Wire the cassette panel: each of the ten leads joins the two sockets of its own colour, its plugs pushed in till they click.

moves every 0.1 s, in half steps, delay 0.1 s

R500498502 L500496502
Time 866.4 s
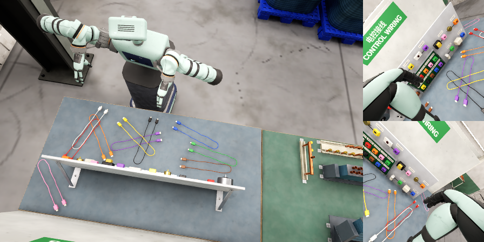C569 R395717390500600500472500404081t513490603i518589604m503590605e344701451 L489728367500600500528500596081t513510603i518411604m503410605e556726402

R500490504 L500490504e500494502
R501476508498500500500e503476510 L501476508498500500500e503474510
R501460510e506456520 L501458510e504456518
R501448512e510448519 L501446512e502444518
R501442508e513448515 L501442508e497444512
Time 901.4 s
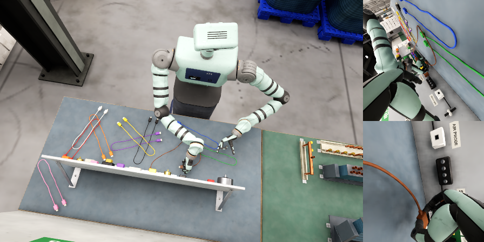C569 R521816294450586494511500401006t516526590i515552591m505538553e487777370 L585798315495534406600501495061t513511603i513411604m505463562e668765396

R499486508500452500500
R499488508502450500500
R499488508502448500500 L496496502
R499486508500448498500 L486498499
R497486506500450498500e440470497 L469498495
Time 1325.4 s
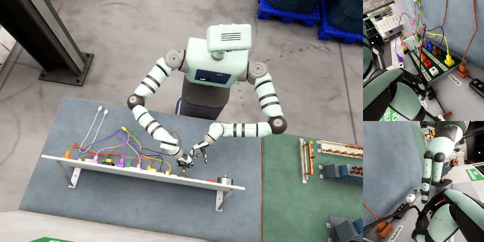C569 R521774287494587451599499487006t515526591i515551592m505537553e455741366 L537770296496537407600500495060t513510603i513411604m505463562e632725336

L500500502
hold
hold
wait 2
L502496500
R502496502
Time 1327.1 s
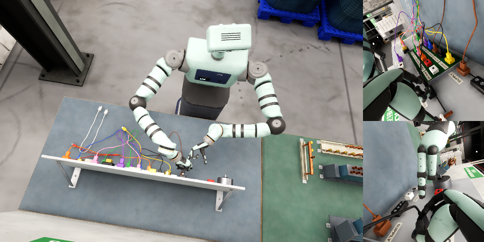C569 R520774284496589454599497486006t515526591i515551592m505537553e457741365 L537771295495534406600500495060t513510603i513411604m505463562e631727336

R500494496
R500492496
hold
hold
hold
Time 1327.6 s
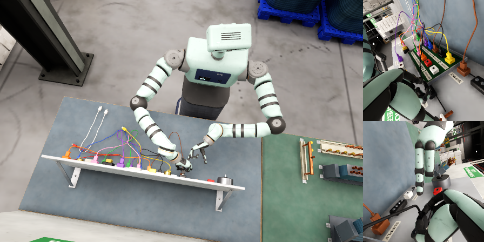C569 R520774283496589454599497486006t515526591i516552592m505537553e458741364 L537771295495534406600500495060t513510603i513411604m505463562e631727336

hold
R500496500
hold
hold
hold
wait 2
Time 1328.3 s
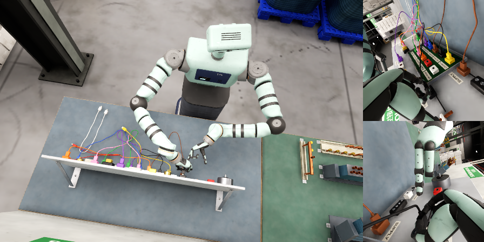C569 R520774283496589454599497486006t515526591i516552592m505537553e458741364 L537771295495534406600500495060t513510603i513411604m505463562e631727336

L497500490
L492504481
L490506475
L490506475
R500498500498500504500 L492504481
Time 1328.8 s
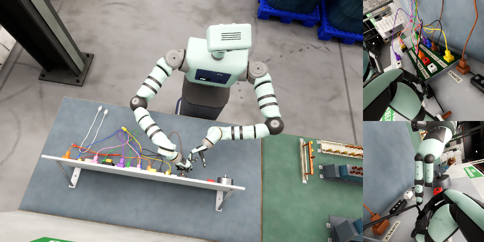C569 R520774283496589454599497486006t515526591i516552592m505537553e458741364 L535772290495534406600500495060t513510603i513411604m505463562e629728335

R500498500497500508500 L495502486
R500496500499500506500 L497500490
R500496498 L497498490
L499496488
L501496488
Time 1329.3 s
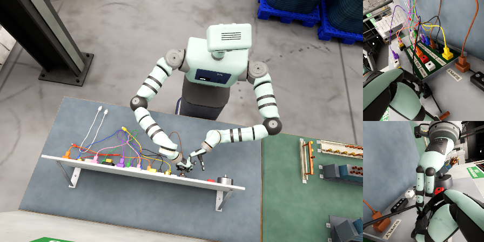C569 R520774282493588453599500486006t515526591i516551592m505537553e459740364 L534773286495534406600500494060t513510603i513412604m505463562e627729335

R500498496500500500500 L505498484
L504498480i498500500
L504498480
R502496498 L504498480
L502498480i497504501
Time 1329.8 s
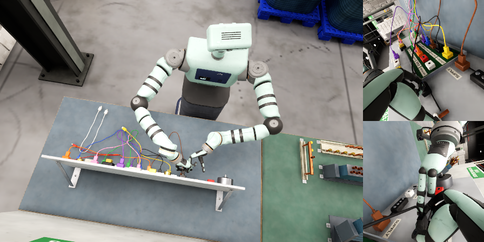C569 R520774282493588453599500486006t514526591i516551592m505537553e459740363 L535773285493534406600500492062t513510603i515407602m505463562e628728335

Li496506502
Li496507502
Li496508503
R502498498 Li496509503
R502498498498502500500 L502498480
R502498500496502500500 L502498478i496509503
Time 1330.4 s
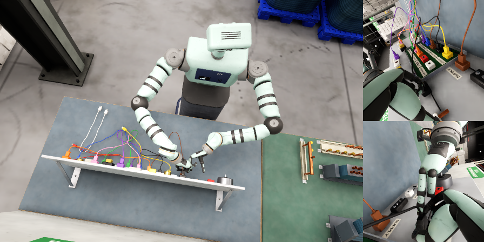C569 R520774282493588453599500486006t514526591i515551592m505537553e460740363 L535773284492534407600500491062t513510603i514408603m505463562e628728335

R502498502494502499500 L502496480
R502498502494502499500 L504494478i496510503e486496499
Li495511503
L502496478
Li494512503
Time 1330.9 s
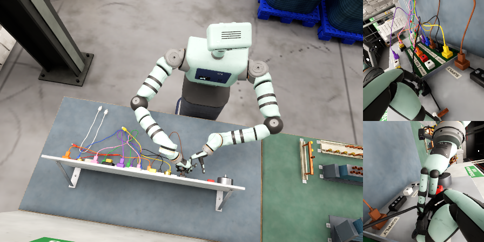C569 R520774281493586449599499484006t514526591i515551592m505537553e459741364 L535773283491535407600499490062t513510603i515408603m505463562e628727335

Li494513503
Rt502516490i503484490 L502496482
R500496500t501506497i501494497 L506494503i493514503
Rt500499500i500501500 L511490529i493515503
Rt500498500 L520484550
Rt499497500i500502500 L530478564502494502500i501498500e526488504
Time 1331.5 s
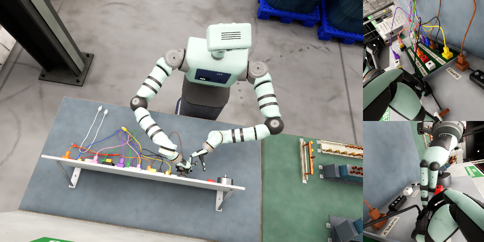C569 R520774281493586449599499485007t515525591i515552592m505537553e459741364 L536772288494534406600499493056t513510603i509421606m505463562e629727336

R503492514t499497500i500502500 L547480562506496501500i503491498e543482508
R504490522t499495500i499506500m500500501 L559486553508498499500i503490498e557488515
R503492516t500497500i499505500m500499505 L541490533506498499500e550530516
Rt500499500m500499506 Li501496499e533578515
Rm500499506 Le521602516
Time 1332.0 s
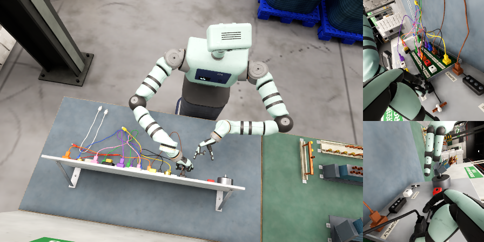C569 R520773283493586449599499485015t514520591i514558592m505537556e457740365 L547769300496539408600500495060t513510603i512412604m505463562e641727339

Rm500500505 Le512608523
R500498502 Le503610530
Le493610537
Le482612544
Le470610549
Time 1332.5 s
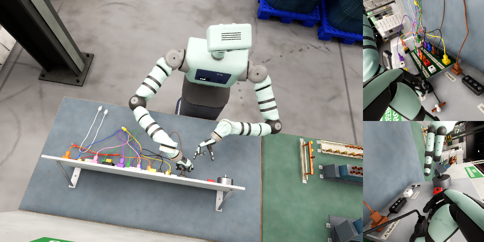C569 R520773283493586449599499485015t514520591i514559592m505536562e457741365 L547769300496540408600500495060t513510603i513411604m505463562e643762348

Le457608556
R500496504t500498500i499502500 L508498503e455596560
R500482522500502500500t500497500i499503500 L549502510508498499500e506552548
R498470544500506500500 L592506520518496498500e565506535
R485464556500516500500 L612506523520496498500e597480530
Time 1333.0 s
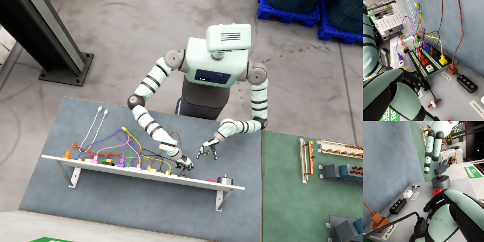C569 R520771286492586449599499483018t514518591i514561592m505536562e456740366 L554770301496544410600500496060t513510603i513411604m505463562e638781360

R467466561500528500500 L618506522522496500500e605466533
R447472565500542500500i500500499 L618508520524496500500e608456541
R432478568502550500500 L614508518524496498500e604446547
R426480571502554500500 L614510518524496498500e599436554
R426480573502556502500 L616510518526496500500e591430560
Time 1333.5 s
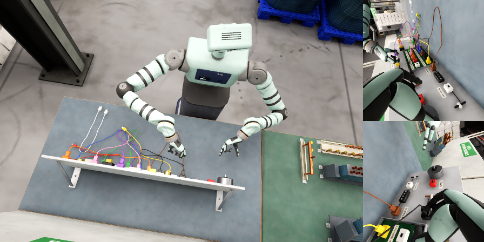C569 R506764303475586455587499450019t514517591i514561591m505536562e441731378 L586774307499562422600500499060t513510603i513411604m505463562e666771372

R426480573502556500500 L618510518526496500500e582426565
R424480571502554500500 L618510518524496498500e568424568
R424480569502554502500 L616510518524496500500e554428568
R422482569502556502500 L616508516526496500500e539438559
R421492567502556500500 L608508515524496498500
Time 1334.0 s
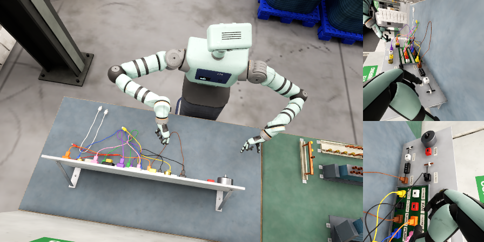C569 R485759323457586473551499414019t514517591i514561591m505536562e431721395 L619778313501579438600501502060t513510603i513411604m505463562e687752392

R419500565502556500500 L594506514520498498500
R415506563502556502500 L569504510514498499500
R415512561502556502500 L543502506510498499500
R413516562502556500500 L520500504506498499500
R413514562500556500500
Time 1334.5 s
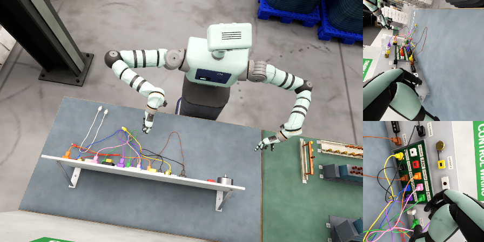C569 R460761343450586502495499400019t514517591i514561591m505536562e427712414 L638780316501587450600501504060t513510603i513411604m505463562e691745402

R413514564500558502500
R413514564502556502500
R413516562502556500500
R413518562502556500500
R415526557502556500500
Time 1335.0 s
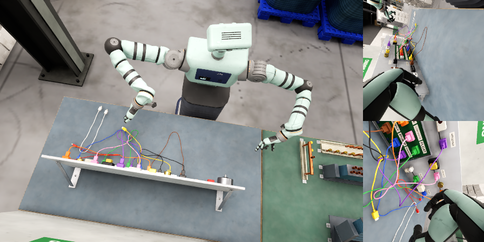C569 R439766358456587525450500413019t514517591i514561591m505536562e427707425 L638780316502587450600500504060t513510603i513411604m505463562e692744402

R418536551500556500500
R419552543500556502500
R423566537502556502500
R427572534502556500500
R427574534500556500500
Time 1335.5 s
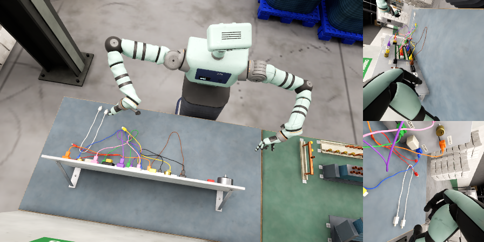C569 R417780370475586544413500451019t514517591i514561591m505536562e427708428 L638780316502587450600500504060t513510603i513411604m505463562e691744402

R427574534498554502500
R429574534500554502500
R429574534500554500500
R431574534500554500500e497548464
R438570529500552502500e501550460
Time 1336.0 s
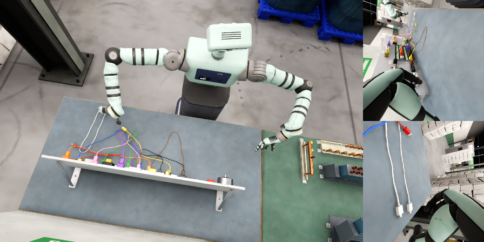C569 R398801379501586551400501501019t514517591i514561591m505536562e425719420 L638780316502587450600500504060t513510603i513411604m505463562e692744402

R450560524498548502500
R469542517498534502500
R487524509498520502500
R496510504500510500500
R500502502500504500500
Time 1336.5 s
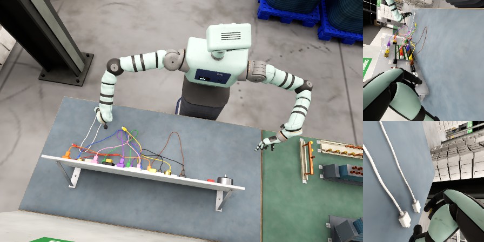C569 R389813383517586547406500533019t514517591i514561591m505536562e425730412 L638780316502587450600500504060t513510603i513411604m505463562e692744402

hold
hold
R502508502500494500500t500503500i500498500
R504520502500490500500t500503499i500497499
R504532500500490500500t501510497i502491497m500500498
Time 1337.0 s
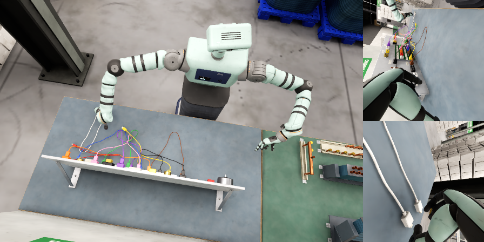C569 R390816383515586548405500531016t514519591i514560591m505536562e425732411 L638780316502587450600500504060t513510603i513411604m505463562e692744402

R504538500500492500500t500501500i500498500m500500501
R502530502498494500500t501508498i501492498m500500499
R500516502t500497501i499503502m500500501
R500506502
Rt500494502i499505502
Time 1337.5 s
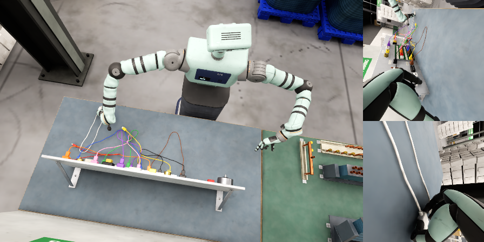C569 R390823383513587548404500526009t514524589i515555590m505536562e426736410 L638780316502587450600500504060t513510603i513411604m505463562e692744402

Rt500497501
Rt500502500i500499501
Rt500504500i500496500
hold
Rt501504500i501495500
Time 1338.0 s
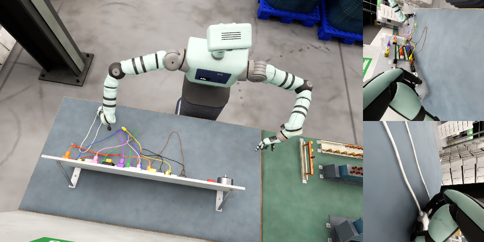C569 R390823383513587548404500526009t514524590i514555591m505536562e426736410 L638780316502587450600500504060t513510603i513411604m505463562e692744402

Ri501496500
Ri500496500
Rt500501499i500497499
Rt501510495i502489494m500500498
Rt502518490i504483489m500500497
Rt502520489i504482488
Rt503521488i505480487m500500497
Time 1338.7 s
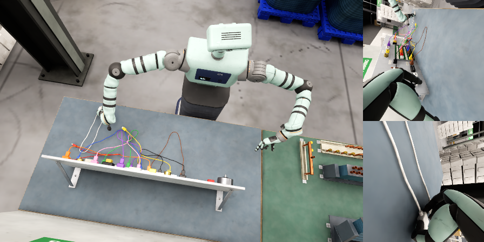C569 R390823383513587548404500526006t514526590i515552591m505536560e426736410 L638780316502587450600500504060t513510603i513411604m505463562e692744402

hold
Rm500500497
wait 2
R500492502m500500498
R502482502
R504468500500496500500t502519488i504481488m500500498
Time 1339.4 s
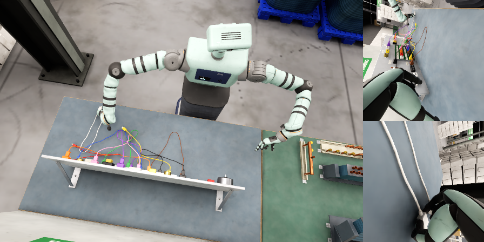C569 R390822383513587548404500526006t515526591i515552591m505537555e426736410 L638780316502587450600500504060t513510603i513411604m505463562e692744402

R510456499500488500500t501515491i503485491m500500498
R520448496500476500500t500511494i502489494m500500498
R528446494500464500500m500501498
R533450491502456500500t500513494i502487493
R537452491502450500500t501515492i503485491
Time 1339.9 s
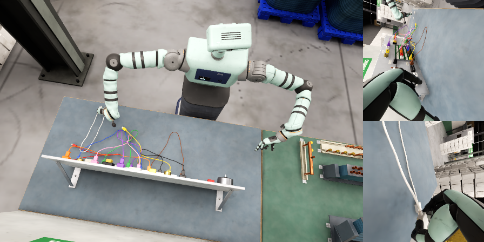C569 R395809381499587550400500499006t515526590i515552591m505537552e424723418 L638780316502587450600500504060t513510603i513411604m505463562e692744402

R539456491500448500500t501517491i503483490m500501500
R543460490500448498500t502519489i503482488
R549468490500450498500t502521487i503480486
R553478491500450500500
R555486489500448500500
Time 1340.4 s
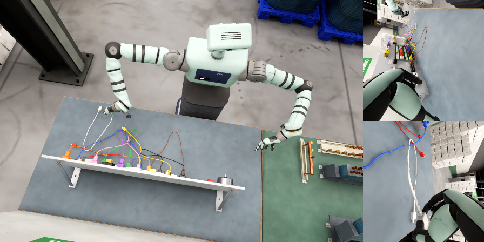C569 R408799378475586544413500451007t514526590i515552592m505538552e425713427 L638780316502587450600500504060t513510603i513411604m505463562e692744402

R557490489500448498500t503521487
R559492491500448498500
R559492491500448500500
R557492491500448500500
R557492491500448498500
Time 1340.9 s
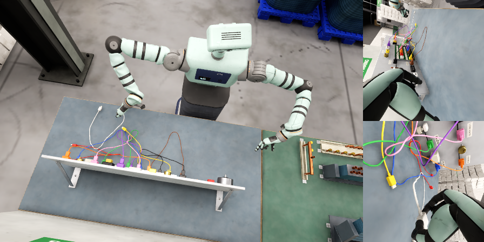C569 R422798375458586528444500417007t515526591i515552592m505538552e426710430 L638780316502587450600500504060t513510603i513411604m505463562e692744402

R557494491500448498500
R553494491500452500500
R540494493500464500500
R524496496500478498500t502519488i504481487
R516496499500484498500t501517490i503483489
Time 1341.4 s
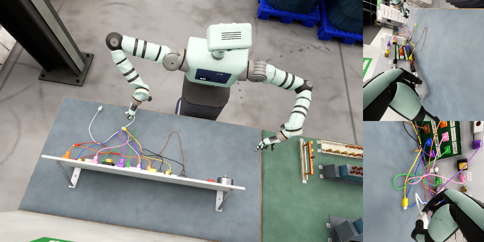C569 R436796371450586508484500401007t515526591i515552592m505538552e428706433 L638780316502587450600500504060t513510603i513411604m505463562e692744402

R514496499500484500500t501513493i503487492
R514496499500486500500t500509495i502490494
R514496499498486500500i499490494e503488494
R520494498498482498500t501509496e509478485
R530494497500474498500e514468475
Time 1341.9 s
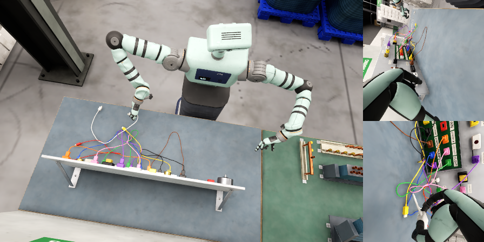C569 R439796370450586502497500400007t514526590i517552592m505538552e428705433 L638780316502587450600500504060t513510603i513411604m505463562e692744402

R534494495500468500500t502512495i501488494e519458462
R538494493500464500500t502514493i502486492e531446439
R547494490500458498500t503517491i503485490e545438416
R555494485500450498500t503519490i503483489e546450422
R555492483500448498500t503521488i504481487e522478470
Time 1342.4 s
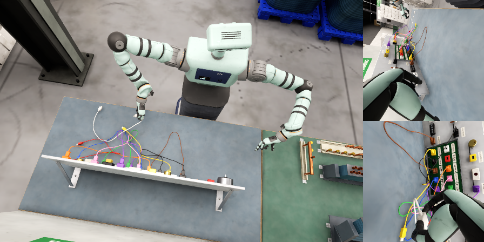C569 R450795367452586484531500405007t515525590i515552592m505538552e436691419 L638780316502587450600500504060t513510603i513411604m505463562e692744402

R551490482500448498500t503522487i505481486e502496504
R546490478500446500500
R544488476498446500500
R546488474500448498500
R548488474500448498500
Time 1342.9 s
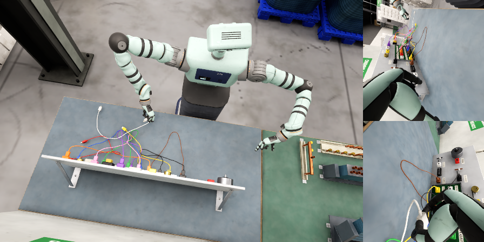C569 R465793360466587463574500433007t515525591i515552591m505538552e438689416 L638780316502587450600500504060t513510603i513411604m505463562e692744402

R548490474500446498500
R544490476500448498500
R537490481498458498500
R529492485498468500500
R521492488500474500500
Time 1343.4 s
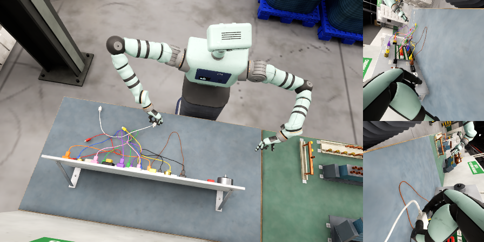C569 R478791353486587452596500472007t515525591i515552591m505538552e432698420 L638780316502587450600500504060t513510603i513411604m505463562e692744402

R517490490500478500500
R514490495498484498500
R510492497t502521487
Rt501517491i503484490
R502496502t501513494i503488493m500500499
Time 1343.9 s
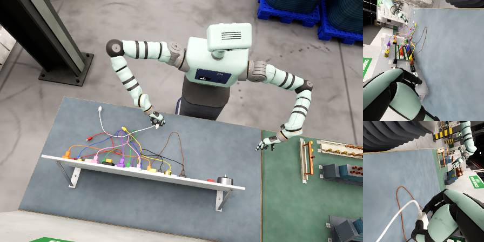C569 R481790351493587451599500486007t515525591i515551591m505538552e430705421 L638780316502587450600500504060t513510603i513411604m505463562e692744402

Rt501510495i502491494
hold
Rm500500501
hold
hold
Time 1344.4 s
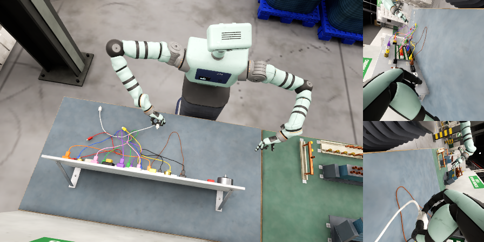C569 R482790351493587451599500486007t515526590i516552591m505538552e430705421 L638780316502587450600500504060t513510603i513411604m505463562e692744402

hold
hold
hold
Re503494494
Re509486485
hold
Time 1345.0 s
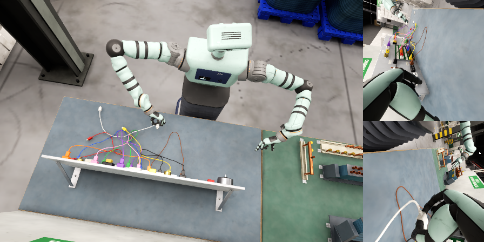C569 R482790351493587451599500486007t515526590i516552591m505538552e430705420 L638780316502587450600500504060t513510603i513411604m505463562e692744402

Re507488489
hold
Re507488489
hold
Re507488489
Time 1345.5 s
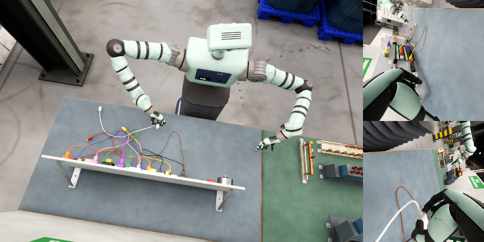C569 R482790351493587451599500486007t515526590i516552591m505538552e432701418 L638780316502587450600500504060t513510603i513411604m505463562e692744402

hold
hold
hold
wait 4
R500494502
R498488504500498500500
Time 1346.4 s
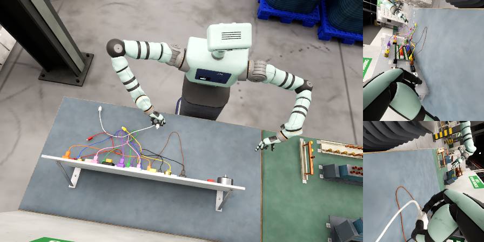C569 R482790351493587451599500486007t515526590i516552591m505538552e433700417 L638780316502587450600500504060t513510603i513411604m505463562e692744402

R499482506500496500500
R499476508500496500500e501490514
R497476508500496500500e496498522
R497480510500496500500e492506525
R497484512500496500500e488516529
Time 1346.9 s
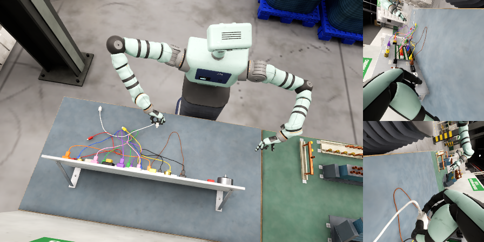C569 R481786352495587450599500489007t515526590i516552591m505538552e433698420 L638780316502587450600500504060t513510603i513411604m505463562e692744402

R497486512500494500500e483528534
R497488514500494500500e481540538
R492490519500496500500e482544546
R484496527500496500500e484548554
R480504528e486554553
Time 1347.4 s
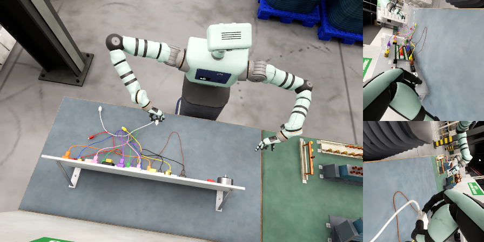C569 R480783356498587450600499494007t515526590i516552591m505538552e427709434 L638780316502587450600500504060t513510603i513411604m505463562e692744402

R480512520500500502500e486570549
R483516508500504500500e489586539
R486516499500508500500e493588535
R488514497500510500500e500578524 Le500500500
R492510497500510500500e503554514
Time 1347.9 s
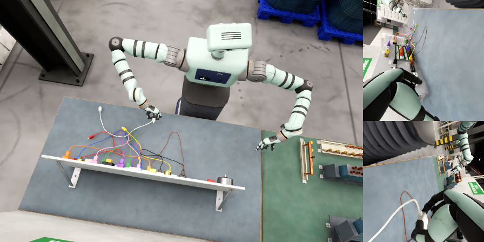C569 R475787359496587450600500491007t515526590i516552591m505538552e425727443 L638780316502587450600500504060t513510603i513411604m505463562e692744402

R494506499e503534508
R498502500500502502500e500516504
hold
hold
hold
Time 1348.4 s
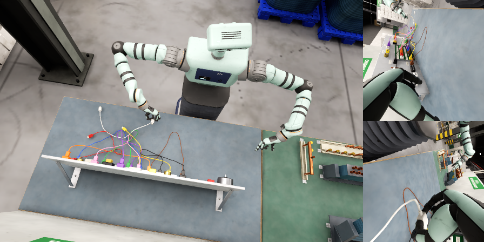C569 R474789358493587451599500487007t515526590i516552591m505538552e425736445 L638780316502587450600500504060t513510603i513411604m505463562e692744402

hold
hold
hold
hold
hold
